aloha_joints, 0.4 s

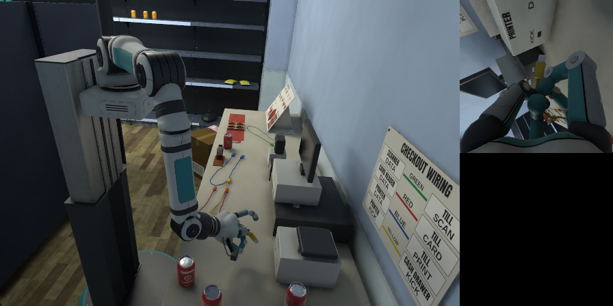R joints 50 82 87 89 63 83, 544 -225 103, 72 53 -45, -68 68 -29, 22, tips 0 23 113, 19 -10 106, 8 6 134, 15 -20 80, -40 -13 147. Torso joints 981. Base. Camera 507 -940 760, -5 88 -46, 99 9 5
[0.868, 1.431, 1.525, 1.545, 1.095, 1.448, 0.14, 0.000, 0.023, 0.113, 0.019, -0.010, 0.106, 0.008, 0.006, 0.134, 0.015, -0.020, 0.080, -0.040, -0.013, 0.147, 0.981, 0.000, 0.000, 0.000]

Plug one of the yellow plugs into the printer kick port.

[0.845, 1.393, 1.527, 1.462, 1.024, 1.453, 0.14, 0.000, 0.025, 0.109, 0.019, -0.010, 0.105, 0.007, 0.006, 0.133, 0.013, -0.018, 0.093, -0.040, -0.013, 0.147, 0.981, 0.000, 0.000, 0.000]
